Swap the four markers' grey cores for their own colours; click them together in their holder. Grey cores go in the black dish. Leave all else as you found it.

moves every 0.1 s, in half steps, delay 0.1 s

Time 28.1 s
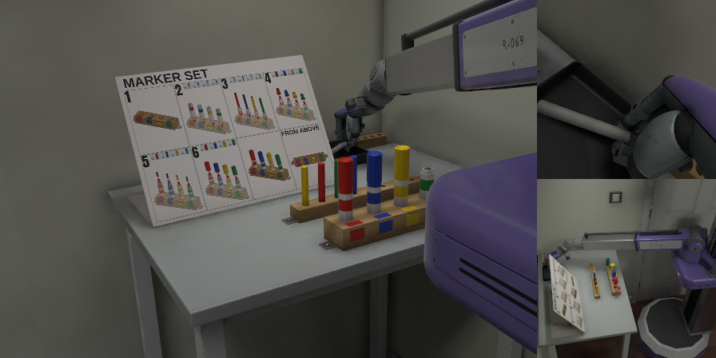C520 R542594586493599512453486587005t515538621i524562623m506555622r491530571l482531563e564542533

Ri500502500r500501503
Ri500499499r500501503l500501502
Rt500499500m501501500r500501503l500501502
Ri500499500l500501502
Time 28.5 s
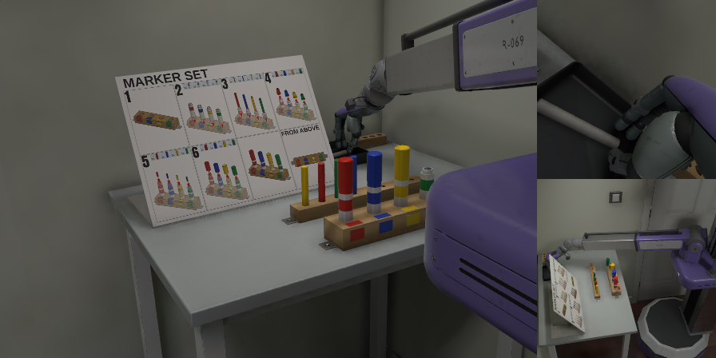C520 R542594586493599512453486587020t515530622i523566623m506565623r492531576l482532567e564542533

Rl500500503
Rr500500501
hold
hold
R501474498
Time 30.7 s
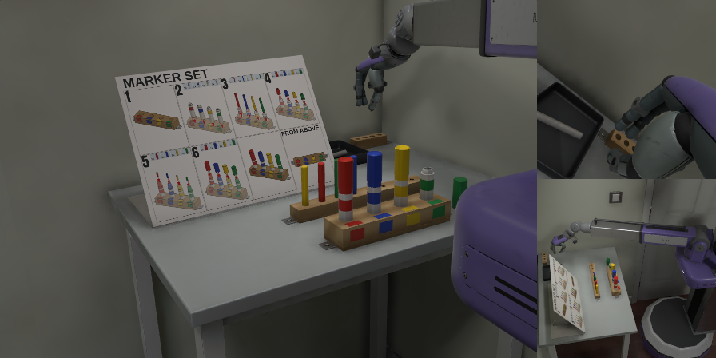C520 R554565574493599512453486587020t515530622i523566623m507566623r491532578l482532570e576516519

B449497500
B459498500
B472499500
B488499500
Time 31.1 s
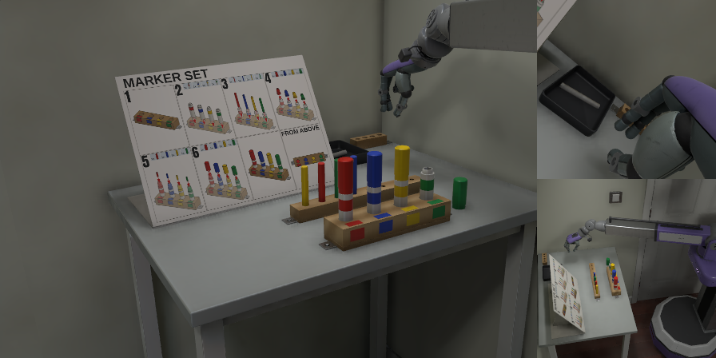C520 R564564554493599512453486587020t515530622i523566623m507566623r492532578l482532570e586517501

hold
hold
hold
hold
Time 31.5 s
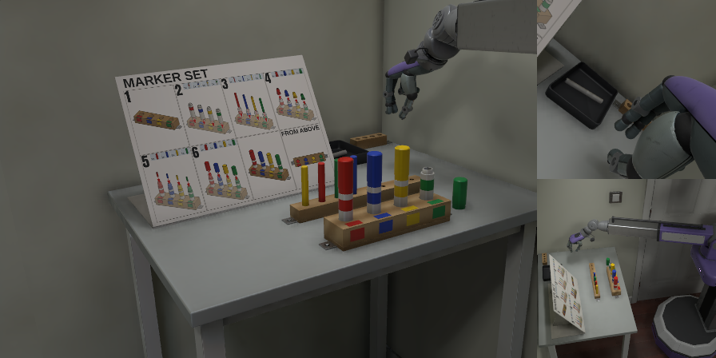C520 R565565552493599512453486587020t515530622i523566623m507566623r492532578l482532570e587517498

R497496471498498499500t500498500i500502500m500502500
R493496444t500497500
R485496417496496498500
R478496405495496497500
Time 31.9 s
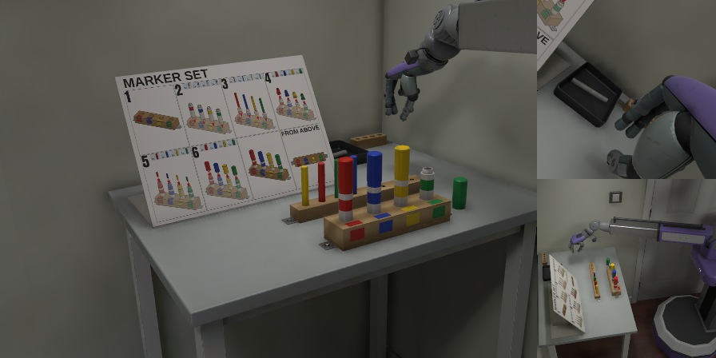C520 R565565547494599511453487587023t515529622i523567623m507567623r492532578l482532570e586516494

R465498404493496496500
R451498408493494496500
R438496417495494497500
R428496426495494497500
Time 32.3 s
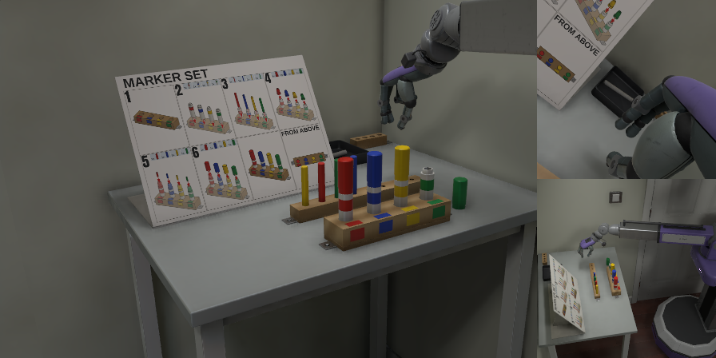C520 R558565528496600508450491586025t515527622i523568623m507568623r491532578l482532570e580515477

R419498430493496496500
R417498435493496496500
R416498437495494497500
R423498441495494497500
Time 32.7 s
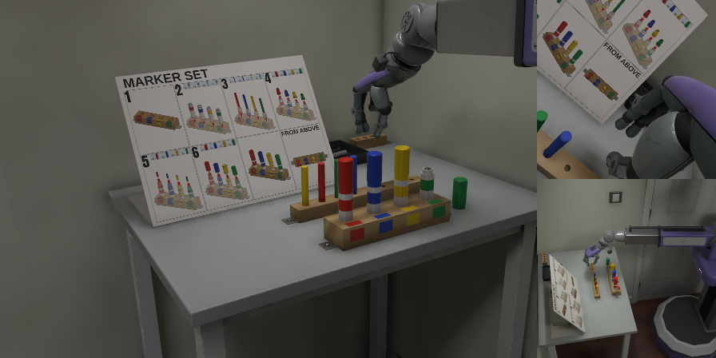C520 R542564513498600504447496585025t515527622i523568623m507568623r491532578l482532570e566513465

R434498449495496497500
R453498461
R475498478497498501500
R493498492
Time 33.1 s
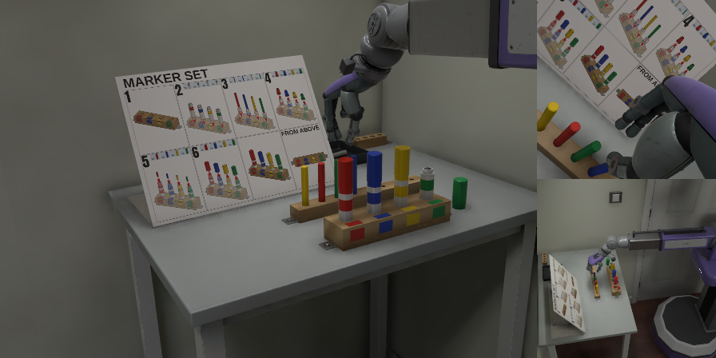C520 R528564503500600501444500583025t515527622i523568623m507568623r491532578l482532570e555513458

hold
hold
R503520499t500502500i500499500
R501544498t500505499i500498500m500499500r500499497l501500499
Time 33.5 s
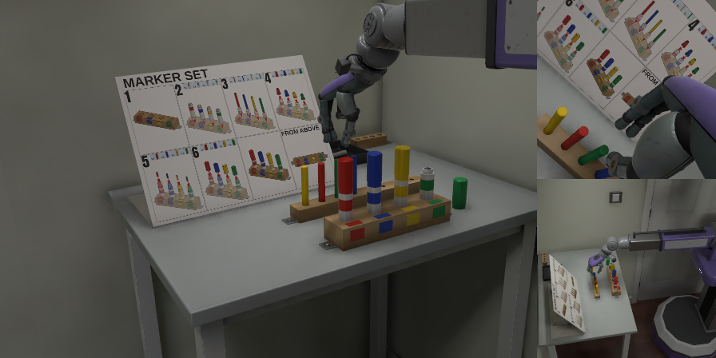C520 R527564502500600500444500583025t515527622i523568623m507568623r491532578l482532570e554512457

R500556500t500502500r500499500l501500501
R502552501t500503500i500498500r500500499l501500500
R503538499t500499500i501500500r500500501l500500501
R503522499i500501500
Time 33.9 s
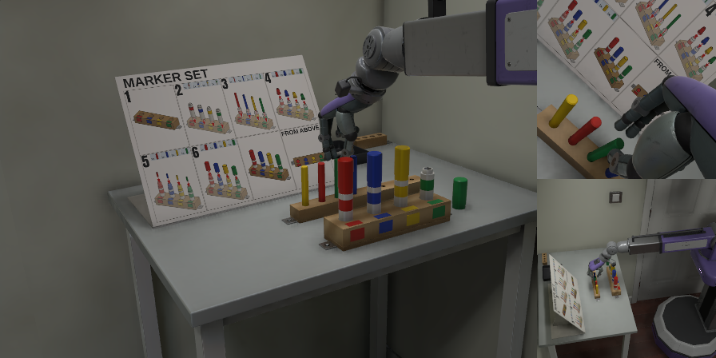C520 R526575502500600500444500583021t515530622i523566623m507567623r492531578l482532570e554521458

R501508498t500498500i500501500
hold
hold
Rt500501500i500498500m500499500
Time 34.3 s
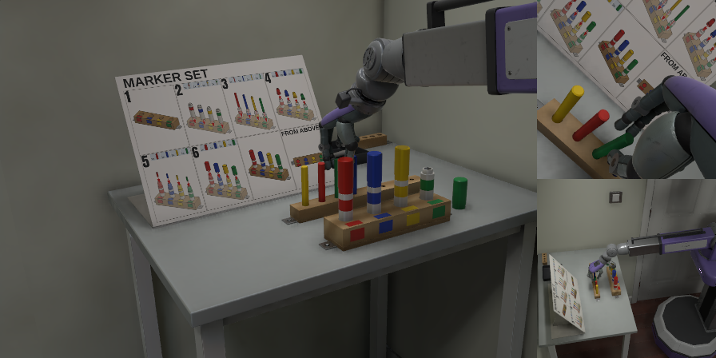C520 R526578502500600500444500583022t515529622i524566623m507567623r492531578l482532570e554524457

Rt500504500i500495499m500496500
Ri500494499
Rt500504500m500496500
Rt500504500m500496500
Rm500496500
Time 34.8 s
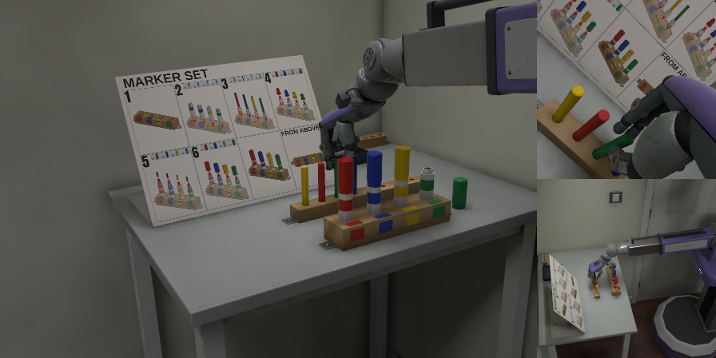C520 R526578502500600500444500583013t515533622i524560622m507563623r492531578l482532570e554524457

Rt500503500m500496500
Rt500503500m500496500
Rt500499500m499500500
hold
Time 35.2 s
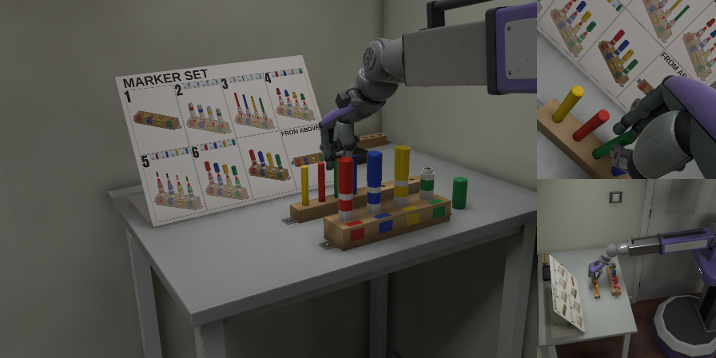C520 R526578502500600500444500583008t515536622i524560622m507559623r492531578l482532570e554524457

Rt500501500i500504501m500499500
Rt500505499i500503501m500497499r500500497l501500499
Rr500499496l501500497
Ri500499500m500497499r500499496
Rr500499496l501500497
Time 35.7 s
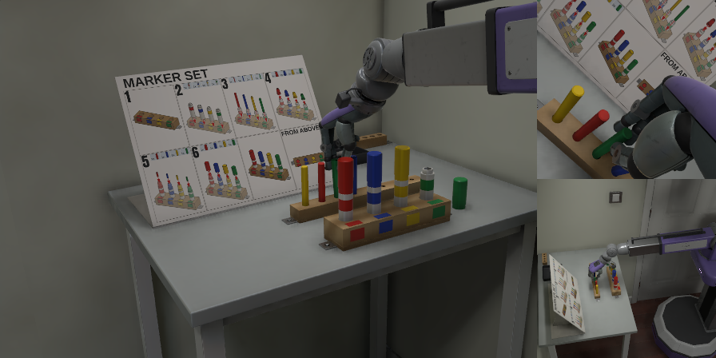C520 R526578502500600500444500583006t515538621i524563623m506557622r492531575l482532568e554524457

Rm500498500r500499496
Rt500503500
Rt500503499l501500499
R503490499i500498500
R503476499t500503499m500498500
R501454498m500498499
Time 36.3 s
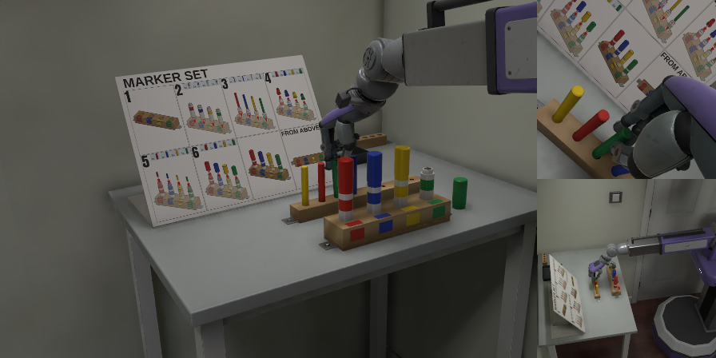C520 R526577502500600500444500583005t515539622i524563623m506556623r492530572l483532565e554523457

R501432498
R503414499
R505402498
R523408494
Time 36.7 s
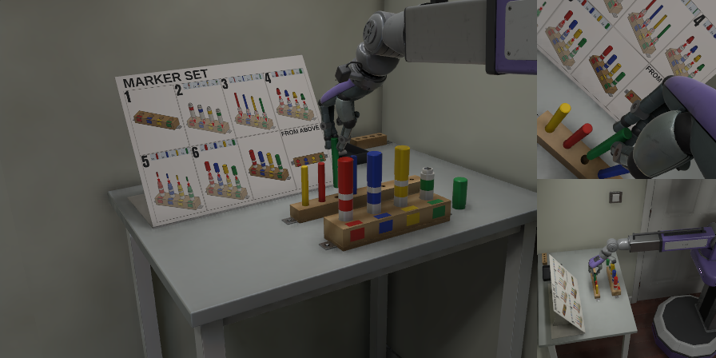C520 R527565502500600500444500583004t515539622i524562623m506555622r492530572l483531565e554513457

R550426490
R577452487
R595478483
R601494481
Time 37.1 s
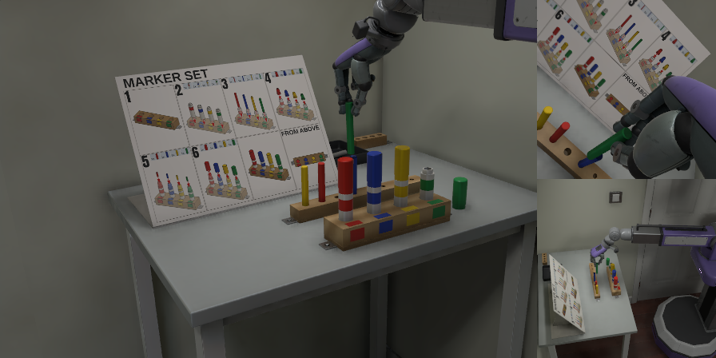C520 R535550500500600500444500583004t515539622i524562623m506554622r492530572l483531565e562500455

R603500480
R595500471
R582502457
R562504451
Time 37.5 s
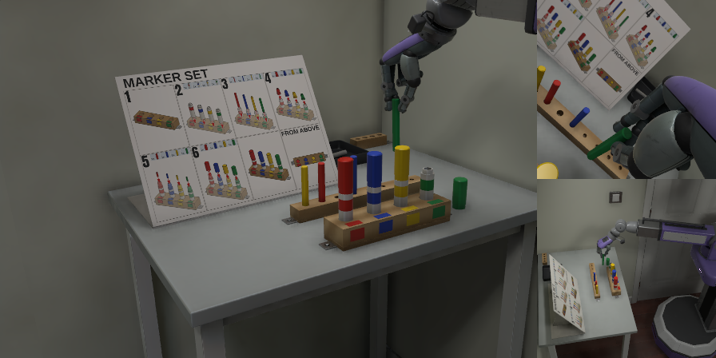C520 R556549496499600500444499583004t515539622i524562623m506554622r492530572l483531565e579500450

R540504455
R519502469
R507500486
hold
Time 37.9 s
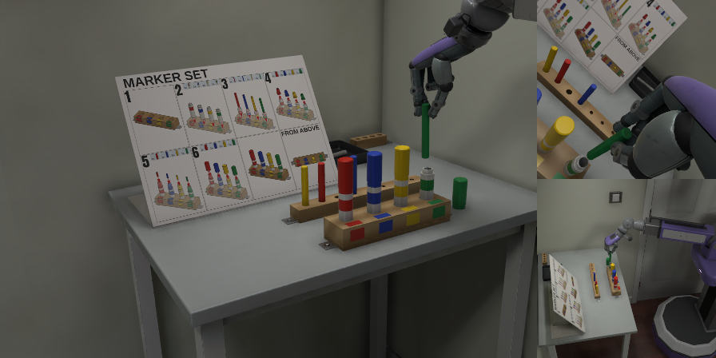C520 R565550487499600500444499583004t515539622i524562623m506554622r492530572l483531565e587501441

hold
R501498498
R501500498
R504510497
R504520497
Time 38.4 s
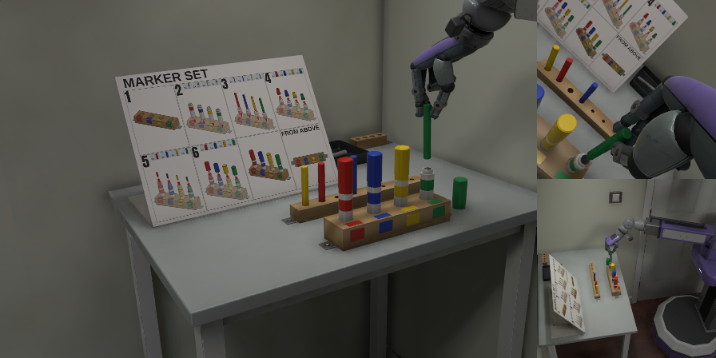C520 R565550487500600500444500583004t515539622i524562623m506554622r492530572l483531565e587501441

R504520497t501504499i499498500m500500501
R503514499
R501510498
R501510498
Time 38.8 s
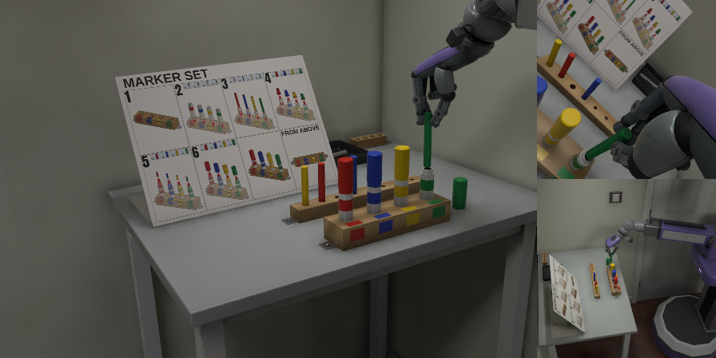C520 R565554487500600500444500583004t516539622i524562623m506555623r492530572l483531565e587504441

R501510498
R501508498
R501504498
hold
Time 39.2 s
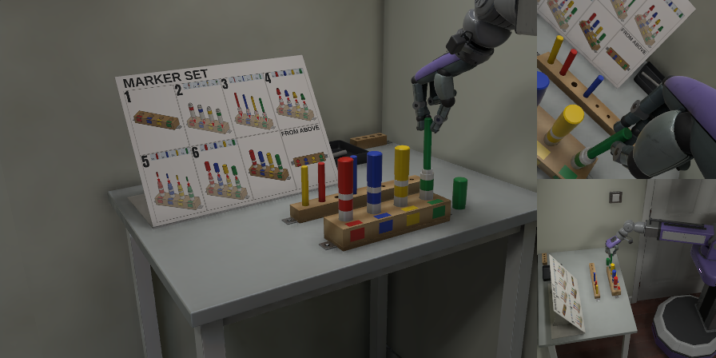C520 R565557487500600500444500583004t516539622i524562623m506555623r492530572l483531565e587506441

hold
R504512500
R506526501
R504538500m500499499
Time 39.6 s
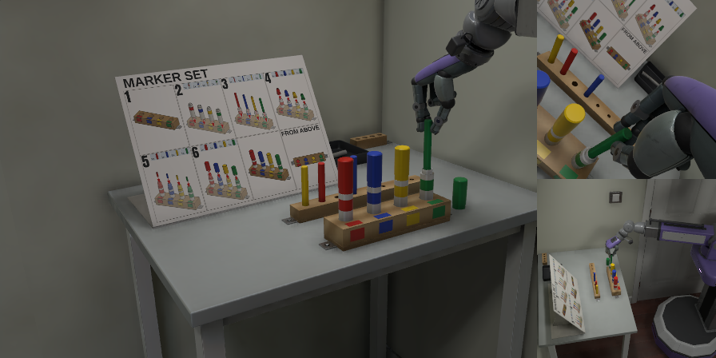C520 R566558486500600500444500583004t516539622i524562623m506555623r492530572l483531565e587507441

R503546499
R501552498
R501552498
R501538498
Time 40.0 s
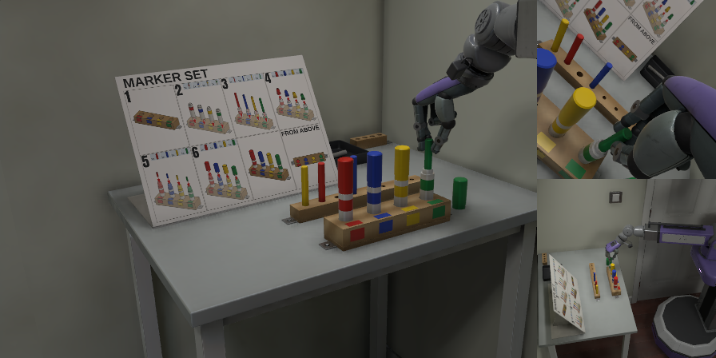C520 R566567487500600500444500583004t516539622i524562623m506554622r492530572l483531565e588515441

R501524498t500503499
Rt500501500i500499500
R500502500t500499500i500501500m500501500r500500501l500500501
Rr500500501l500500501
